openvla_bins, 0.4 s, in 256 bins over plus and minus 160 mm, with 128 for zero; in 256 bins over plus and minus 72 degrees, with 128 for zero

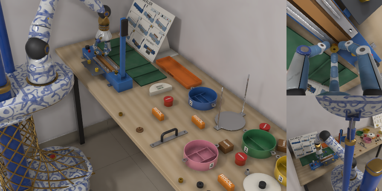R -230 -247 2376, -7 84 54, -71 -42 57, 24, tips 0 -20 147, 17 10 147, -17 10 146. Base. Camera 1245, 0 -82 -58

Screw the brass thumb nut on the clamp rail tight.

127 128 128 128 126 126 41 128 129 128 127 128 128 129 128 128 128 128 128
